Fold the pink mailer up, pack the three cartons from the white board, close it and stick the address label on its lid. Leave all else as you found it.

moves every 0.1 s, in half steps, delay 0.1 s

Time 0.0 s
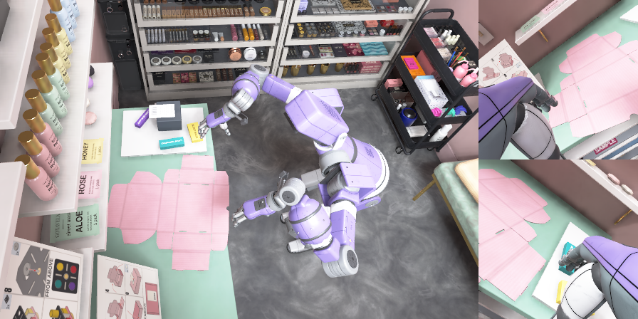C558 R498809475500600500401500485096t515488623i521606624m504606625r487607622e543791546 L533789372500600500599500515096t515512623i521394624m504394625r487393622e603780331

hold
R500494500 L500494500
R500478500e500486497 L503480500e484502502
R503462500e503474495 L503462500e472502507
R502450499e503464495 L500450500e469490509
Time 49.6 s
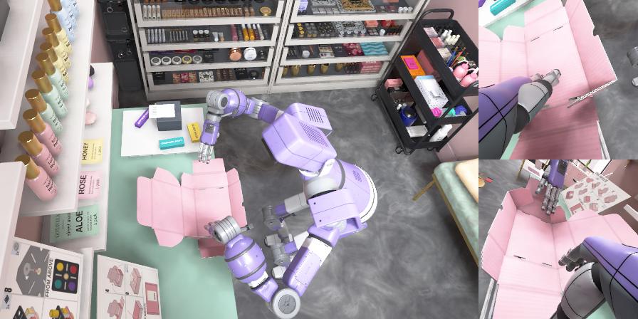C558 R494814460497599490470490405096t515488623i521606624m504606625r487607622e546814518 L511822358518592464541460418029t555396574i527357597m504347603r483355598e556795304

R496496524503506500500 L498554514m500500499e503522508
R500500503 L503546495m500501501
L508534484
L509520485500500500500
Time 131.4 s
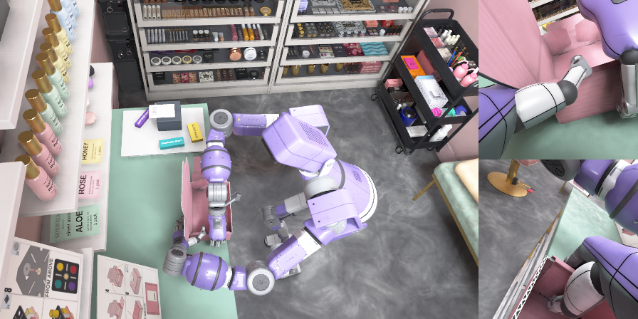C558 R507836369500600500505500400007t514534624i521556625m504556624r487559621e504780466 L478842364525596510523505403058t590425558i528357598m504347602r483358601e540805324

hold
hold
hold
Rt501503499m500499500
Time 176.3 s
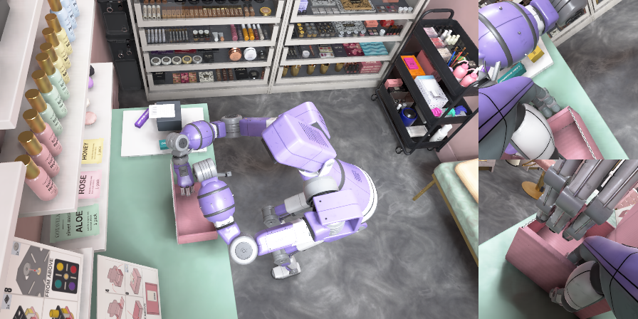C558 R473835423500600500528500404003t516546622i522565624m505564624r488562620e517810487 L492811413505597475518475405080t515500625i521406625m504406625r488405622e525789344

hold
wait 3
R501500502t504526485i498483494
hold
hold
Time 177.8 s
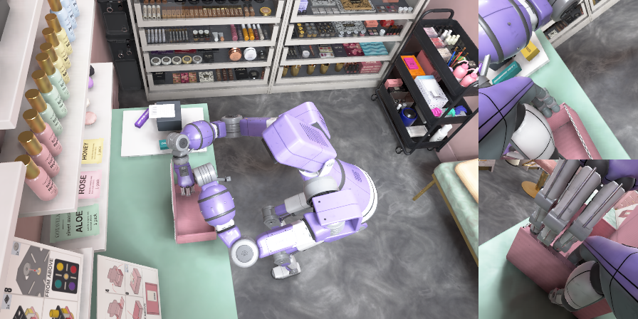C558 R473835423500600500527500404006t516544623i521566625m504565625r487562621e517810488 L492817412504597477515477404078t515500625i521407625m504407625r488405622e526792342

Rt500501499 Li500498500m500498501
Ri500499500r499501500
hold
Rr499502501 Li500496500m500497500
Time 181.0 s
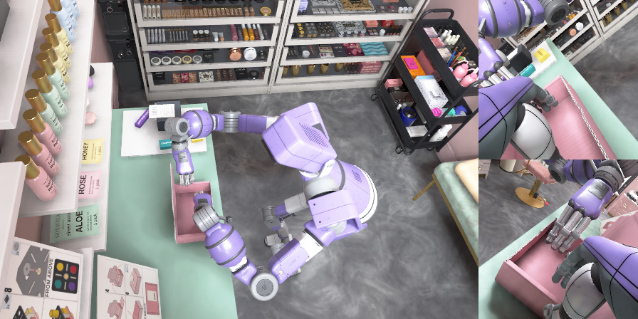C558 R473814426501600493524493403032t515523624i521570626m504571625r487570622e513802488 L491818388495600501513502401096t515512623i521394624m504393625r488393622e542802320

R490494564465516495500 L481544502
R492494560465516495500 L484542500
R493496562467516493500 L486544501500500500500
R493496562468514495500e541518542 L484540502
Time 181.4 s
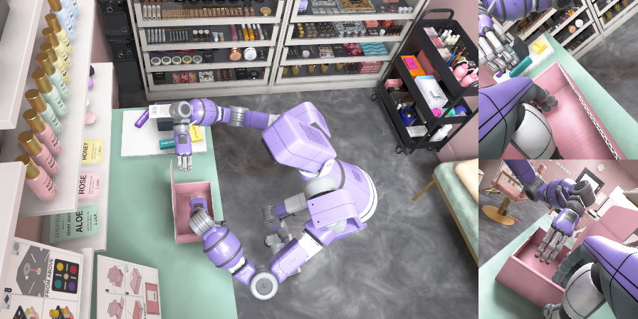C558 R471812439502594467511467406032t515523624i521570626m504571625r487570622e522808500 L487828388495600501514502401096t515512623i521394624m504393625r488393622e543806321

R485496555468516495500e535514534 L483540501
R450494530469520496500 L487536500
R416492503473524498500 L489530499
R408490484477522500500 L490526497
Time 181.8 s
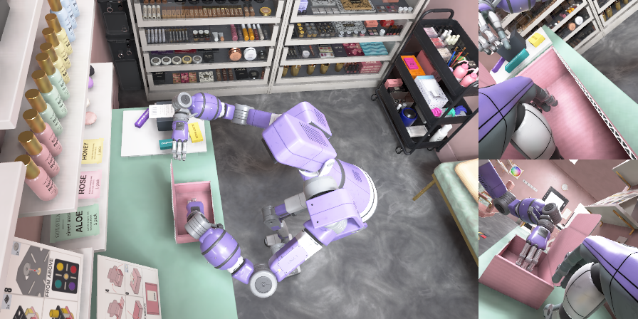C558 R463810448498583445498445417032t515523624i521570626m504571625r487570622e528811505 L484836388495600501513502401096t515512623i521394624m504393625r488393622e543809323

R424490471481516502500 L494522499
R460494453490504503500 L497516500500500500500
R493498439498496501500 Le502498496
R520500451502494499500 Lt499498501m498500501
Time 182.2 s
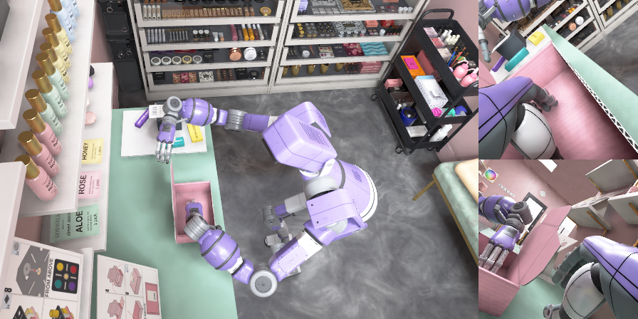C558 R450808440493577436492436424032t515523624i521570626m504571625r487570622e521810496 L483838388494600502513503401096t516514622i521394624m505394625r488393622e543810323

R542500469500496500500 Lm498499501
R557502485500498500500 Lt499497501m497499501
R562504489 Lt498497501
R556504471
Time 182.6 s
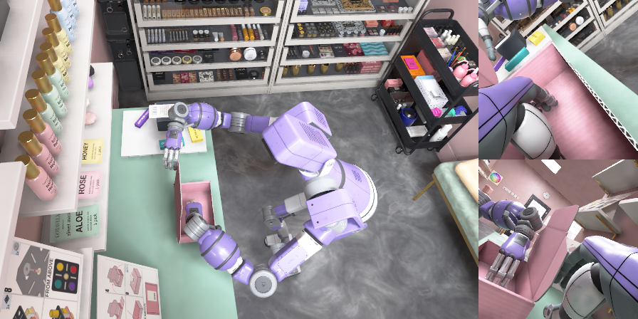C558 R460808434495577436494436423032t515523624i521569626m504571625r487570622e525815497 L482838388494600502513503401096t516514623i521394624m505394625r488393622e543809323

R547502453i500502500
R542500444i501505500e516516500 Lt498496501
R539500443i501506500
R528500442i501505500 Lm498499501
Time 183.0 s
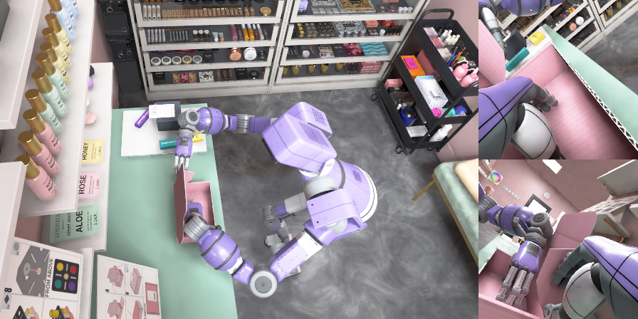C558 R470808425494577436494436423029t515523624i521570625m504565623r487570622e531820499 L482837388494600502513503401096t516514622i521394624m503394625r488393622e543809323

R511502440i500500501m500506502 Lt497494502
R488502453500500500500r500503500
R475502466500502500500m500501500 L500516500t498494502m500499501
R486502488500500500500i500499500m500499500
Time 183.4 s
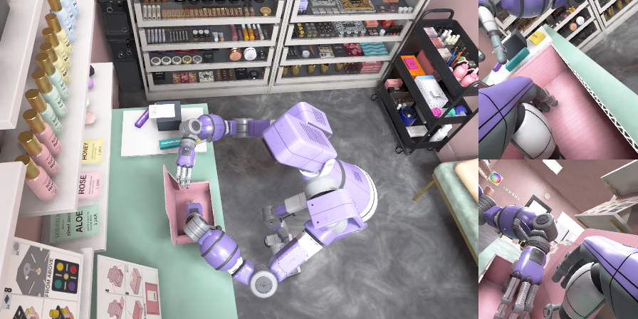C558 R472808414495577436493436424033t515523624i521571626m504571626r487569621e529822495 L482838388494600503514503401096t515514622i521394624m503394625r488393622e544809323

R504500512500496500500m500499500r500503501 Lt498494502
R509500537500488500500r500503501
R503498552500484500500 Lt498494502m501500500
R485498558500484500500
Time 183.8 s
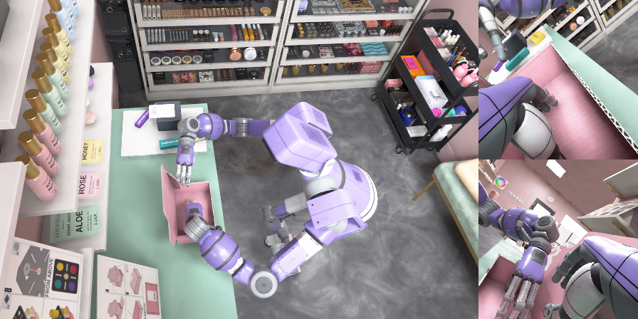C558 R473808418498577436498436423032t515523624i521570626m504570625r488572622e529821495 L482837388494600503514503401096t515513623i521394624m503393626r488393622e544809323

R465498559500486500500
R451498554r500499500 Lt498493502
R449500548
R468502528
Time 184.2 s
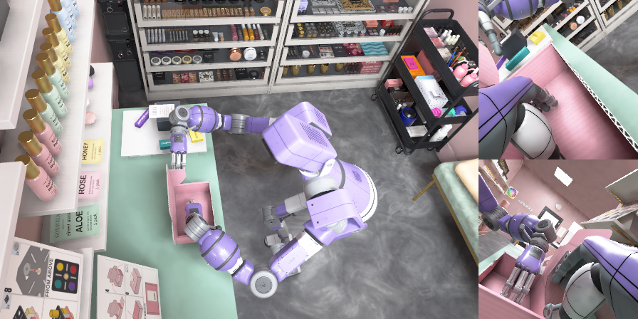C558 R465807430503576435504435424032t515523624i521570626m504570625r488572622e525816495 L482838388494600502514503401096t515513623i521394624m503393625r488393622e544809323

Lt497493502m501501501
hold
hold
hold
Lt497492502
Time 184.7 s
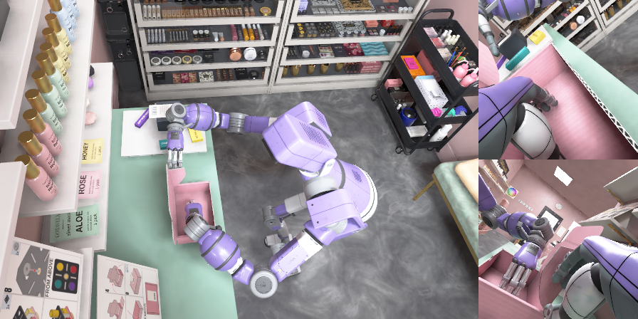C558 R463807433503577436504436424032t515523624i521570626m504570625r488571622e523814495 L482838388494600502514503401096t515513623i521394624m504393625r488393622e544809323

R496502501
R494504499
Lm502502501
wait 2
R532504511516496500500t500494501i500506500m500506500r500505500 L504488499499500498500
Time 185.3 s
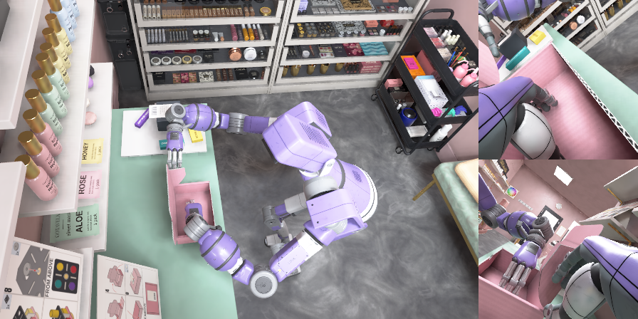C558 R463808432503577436504436424032t515523624i521570626m504570625r488571622e523814495 L482838388494600502514503401096t515513623i521394624m504393625r488393622e544809323

R563506521531490504500t500489501i500511500m500511500r500511500 L508458497499498498500
R577506526537488504500t500484500i500516500m500516500r500515499 L514422499t499497501m500501500
R576506521534490504500t500482500i500517500m500517500r500515500e524482550 L520406499t502504499m499499499
R562506501531492504500t500482500i500517500m500518500r500517500 L522418483502500499500t502506498
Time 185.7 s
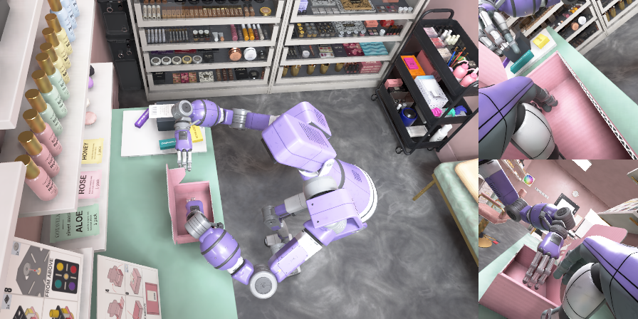C558 R474809437504587451510451413052t515513625i521581626m504581626r488582622e527813502 L484828387494600502515502401096t512506625i521394624m505395626r488393622e542806321

R548506477531492504500t500482499i500517499m500518500r500515500 L523436461506498498500t502505499
R530504438528496506500t500486498i500513498m500514499r500512499 L524462430510498497500
R515504409523500507500r500509499 L522486406513498497500
R507504400523500507500m500503500r500506500 L523496397514498499500
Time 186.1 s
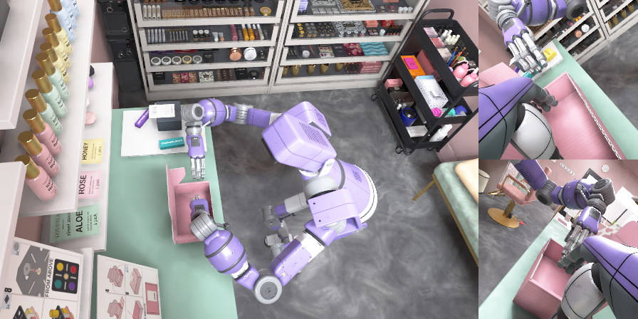C558 R484811432502596473515473405096t515491624i522604625m504603626r487601622e526809504 L489814379495600506517506402096t515512623i521394624m504394625r488393622e546801315

R505504397523500507500 L525496393514498499500
R506502398522500508500 L525496396514498499500
R505504407520500509500 L520498403514498499500
R504506441512502511500 L499496424521496501500e532498479
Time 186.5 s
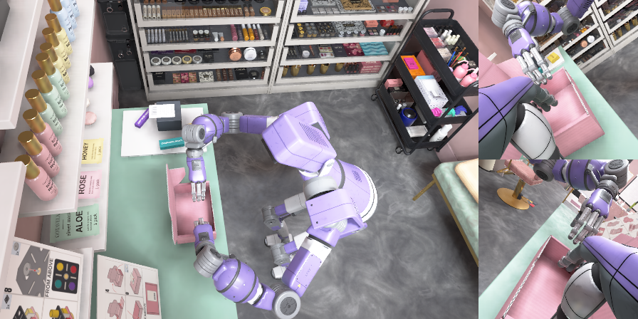C558 R485812410497600491516492402096t515488623i521603625m504606626r487607622e515806488 L494813356495598517518517403096t515512623i521394624m504394625r488393622e560802304

R504508479502502512500 L474496449529494505500e512506496
R502510499497500512500 L462496461535492508500e498514507
R501512502496500514500 L458498467533492509500
R497524500496500511500 L454498471529490508500
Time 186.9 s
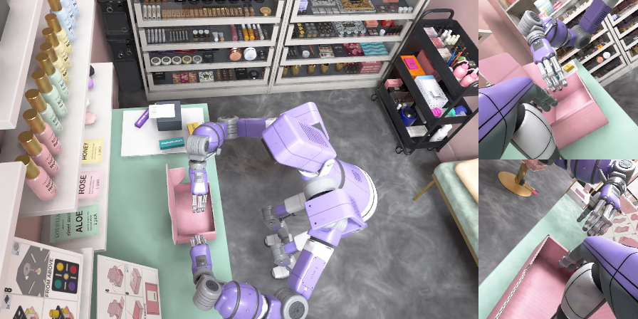C558 R485813403489599496515498401096t515488623i521603625m504606626r487607622e513805482 L490812344491592537521538410096t515512623i521394624m504394625r488393622e564803302

R492536499498500507500 L449496477522488505500
R487548500 L445494482517486505500
R487552500500500503500 L445494485513486507500
R486556498 L442492485512484506500
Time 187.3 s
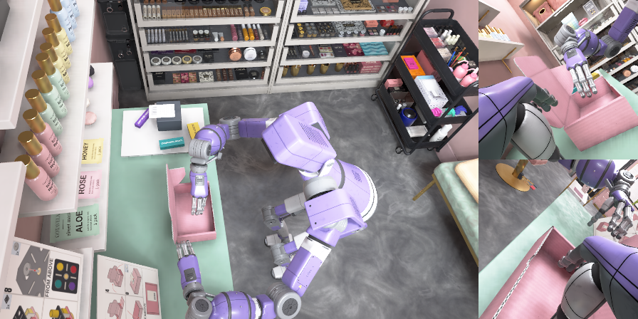C558 R484821402483598495515497401096t515488623i521603625m504606626r487607622e515810484 L479811339483584552526555421096t515512623i521394624m504394625r488393622e558805306

R486554498 L444494488511484504500
R488550497 L457496491509488505500
R490544497 L472496494507492505500
R493538498 L486498496
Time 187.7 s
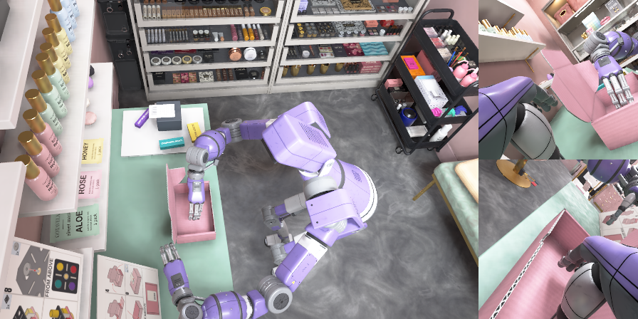C558 R481833402482598495515497401096t515488623i521603625m504606626r487607622e518814485 L467809337475578558532563429096t515512623i521394624m504394625r488393622e551803311

R494534499
R497520500
R497518502500500500500i500504499
R497518502t500502501
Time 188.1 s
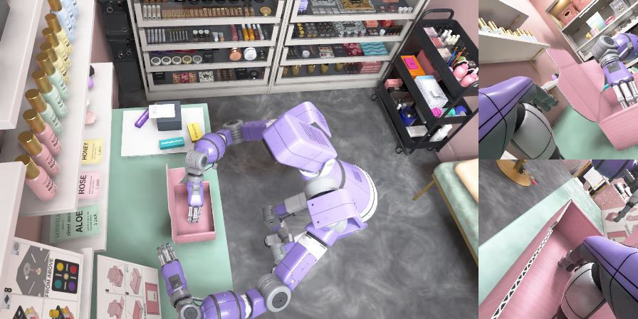C558 R480837401481598494515497401096t515486623i521603625m504606625r487607622e520816484 L466808336473577558532564430096t515512623i521394624m504394625r488393622e550803311

Ri500505498m500501500
hold
Rt500503501i500503499
L496500501
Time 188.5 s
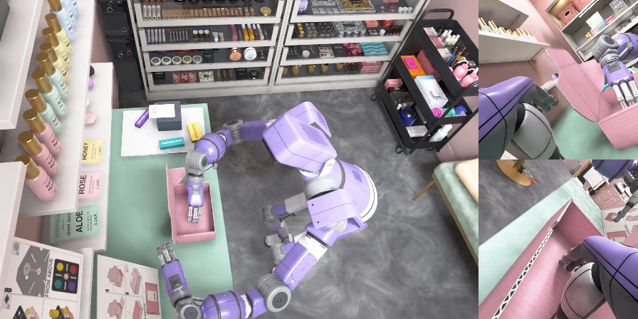C558 R480837401481598494515497401096t515486622i521607624m504606625r487607622e520817485 L466809336473577558532564430096t515512623i521394624m504394625r488393622e550803311

Ri500499500m501501500 L494500499
Rt501504501i500498501
Ri500498501 L497502500
hold
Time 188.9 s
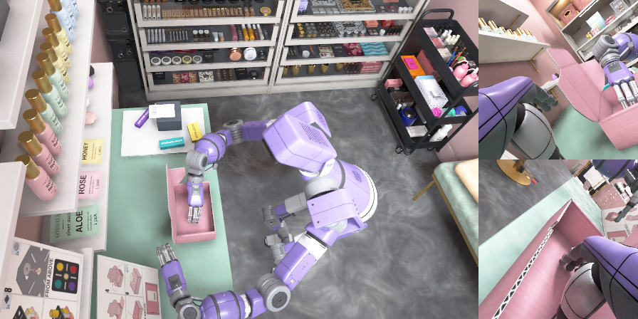C558 R480837401481598494515497401096t515486622i521607623m504606625r487607622e520816484 L465808336473577558532564430096t515512623i521394624m504394625r488393622e550803311

Rt501505502i500498501
hold
Rt501506502
Ri500498501
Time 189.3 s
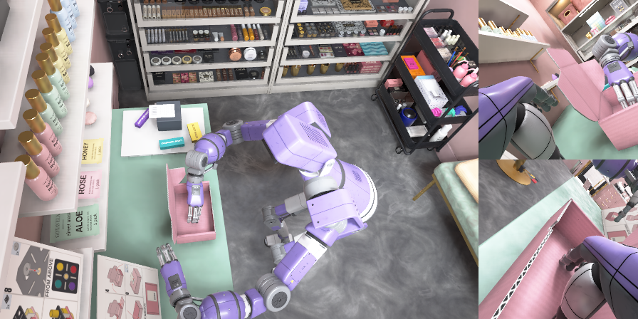C558 R480837401481598495515498401096t515486623i521607624m504606625r487607622e519816484 L465809336473577558532564430096t515512623i521394624m504394625r488393622e550803312

Rm500501501
hold
Rt500506502
Rt500507502
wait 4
Rt501507502m499500500 Lt500497501i500503501m500501500r500501500
Rt501508502 L494502499t500490501i500510501m500507500r500506500
L491502505502502499500t500485501i500515501m500512500r500512500
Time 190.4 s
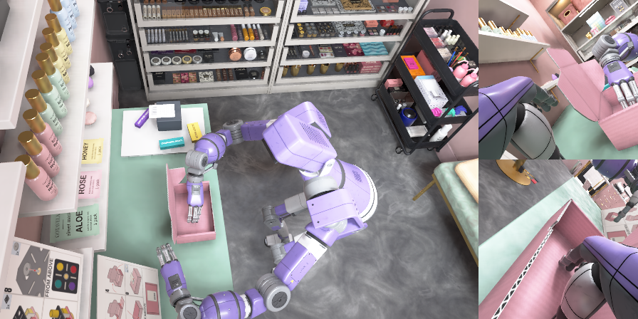C558 R480837402481598494515497401096t515487623i521605624m504607626r487607622e520816485 L465808336473577558532564430096t515511623i521394624m504394625r488393622e550803312

L487502528502506499500t500487500i500513500m500513500r500511500
L486502550500508500500t500489500i500511500m499512500r500511500
Rt501509503 L492500557500510500500t500488500i500512500m499512500r500512500
Rt501510503 L503502552499508498500t500487500i500512500m500512500r500512500e502510503
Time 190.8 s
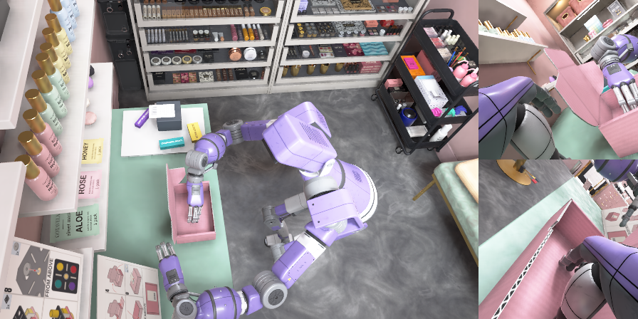C558 R480837402481598495515498401096t515487622i521605624m504607625r487607622e519816485 L463808342475576560529565430070t515495624i521411625m504408625r488406622e547803314

L527502537t500488500i500512500m500512500r500512500
Ri500501500 L551502523t500490500i500511500m500512500r500512500
Rt501510502 L558502528t500492500i500505500m500511500r500512500
L548504541t500498500i500504500m500505500r500505500
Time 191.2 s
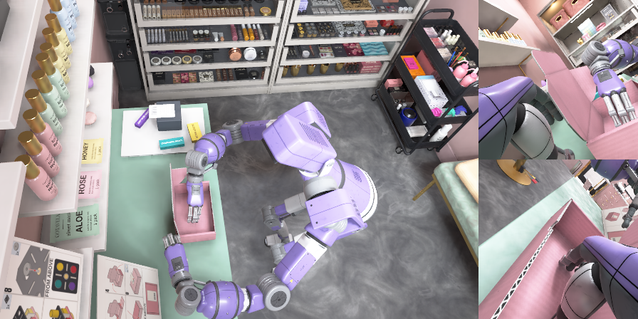C558 R480837402481598495515498401096t515487623i521606624m504607625r487607622e519816484 L470808351477577560528564428041t515481624i521426625m504424625r488422622e553808312

Ri500499500m500499500 L530504553t500497500m500503500r500504500
L516500562t501493498i500505499
L517500563t501482496i500509498m500505499
Rt501509502 L522504559t500501500i500499500m500498501e513512500
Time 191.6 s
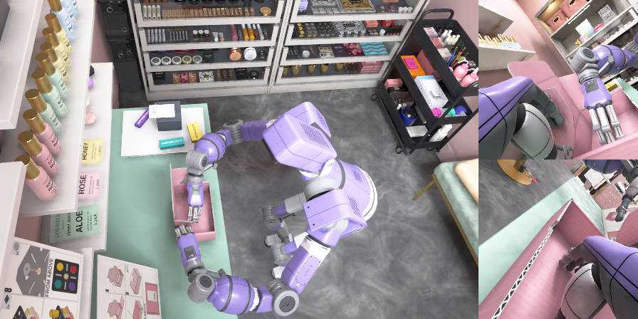C558 R480837402481598495515498401096t515487622i521606624m504607625r487607622e519816484 L477808361477577560528564428028t515475624i521432625m504432625r488429622e560813310

Rt501507502 L501504553t499506501e496506508
Rt501506501 L474500541t499509502e474500518
Rt501505501m501498501 L464500529500500500500r499497500
Ri501498501 L471502515500498500500
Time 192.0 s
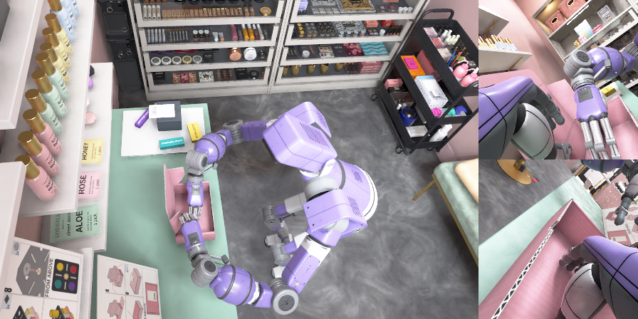C558 R480837402481598495515498401096t515487622i521606624m503607625r487607622e519816484 L478808372477577560528564428029t515475624i521432625m504431625r488432621e559815312

L494502499500502500500r499497500
L518502483500506500500
Ri500497501 L521500465500512500500r500498501
Rm501497501 L511498450500516500500
